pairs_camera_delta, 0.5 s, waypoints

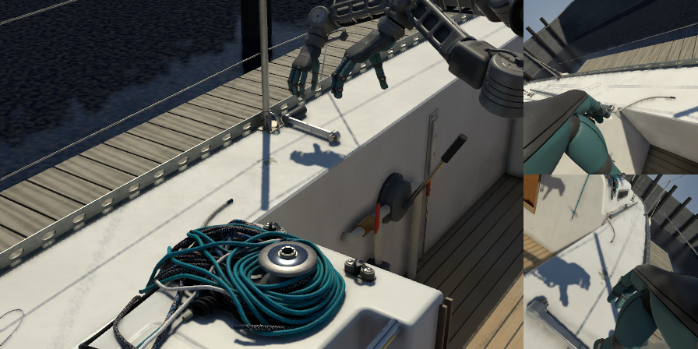R 142 -262 2434, 1 89 46, -58 38 -72, 56, tips 15 12 124, 21 82 125, 4 82 125, -12 83 122. L 224 -199 1781, 2 88 47, 97 -14 21, 96, tips 15 12 123, 21 -106 124, 4 -106 125, -13 -107 122. Base. Camera 1056, -2 -88 -47

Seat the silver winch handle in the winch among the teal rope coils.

R: position x=+3 y=+45 z=+25 rotation rx=+0.0 ry=+0.4 rz=+0.2 grip=+1 thumb thumb_x=+0 thumb_y=+0 thumb_z=+0 index index_x=+0 index_y=+0 index_z=+0 middle middle_x=+0 middle_y=+0 middle_z=+0 ring ring_x=+0 ring_y=+0 ring_z=+0 | L: position x=+2 y=+40 z=+21 | base forward=+0 left=+0 turn_left=+0.0
